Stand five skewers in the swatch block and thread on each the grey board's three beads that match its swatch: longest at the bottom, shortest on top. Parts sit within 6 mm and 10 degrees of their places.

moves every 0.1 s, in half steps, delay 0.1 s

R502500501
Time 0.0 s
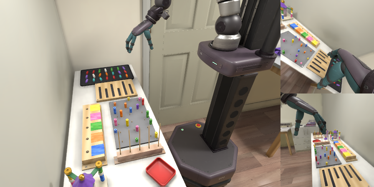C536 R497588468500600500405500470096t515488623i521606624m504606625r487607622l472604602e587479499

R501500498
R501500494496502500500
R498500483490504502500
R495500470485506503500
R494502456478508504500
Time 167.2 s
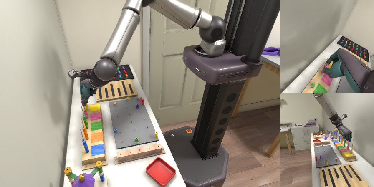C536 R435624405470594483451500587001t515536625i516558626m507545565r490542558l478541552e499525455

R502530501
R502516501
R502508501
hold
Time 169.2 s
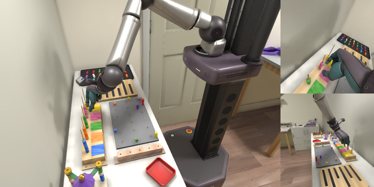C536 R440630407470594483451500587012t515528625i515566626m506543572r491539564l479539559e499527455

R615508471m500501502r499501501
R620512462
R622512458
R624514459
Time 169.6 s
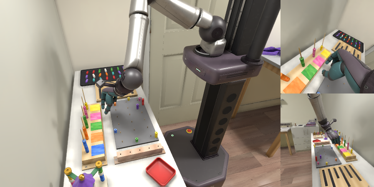C536 R460631403470594483451500587012t515528625i515566626m506543574r490540565l479539559e500523451

R624512459e504510450
R623512461
R623512461
R623512461
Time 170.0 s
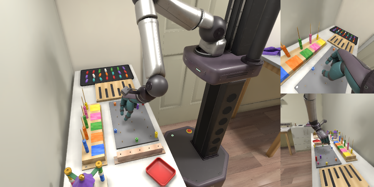C536 R482634395470594483452500587012t515528625i515566626m506544575r490540566l479539560e502525441

R621512460
R617512463
R601510468
R584510474e513528446
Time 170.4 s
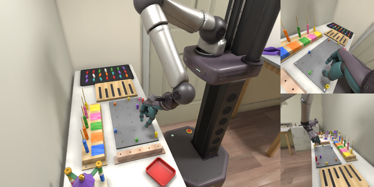C536 R503636387470594483452500587012t515528625i515566626m506544575r490540566l479539560e504528428

R562506481
R542504488
R524506497
R510510503
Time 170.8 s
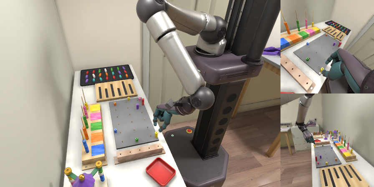C536 R516638383470594483452500587012t515528625i515566626m506544575r490540566l479539560e507532420

R502512505
R500510504
hold
R501500503
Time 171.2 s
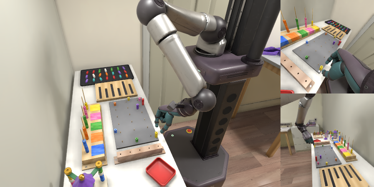C536 R517640383470594483452500588012t515528625i515566626m506544575r490540566l479539560e507534419

hold
hold
R496504500
R492512498
R488522496
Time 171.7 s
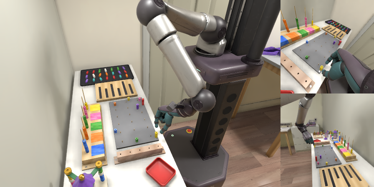C536 R516640383470594483452500587012t515528625i515566626m506544575r490540566l479539560e507534419

R489526494
R491526495
R494524499
R497518501
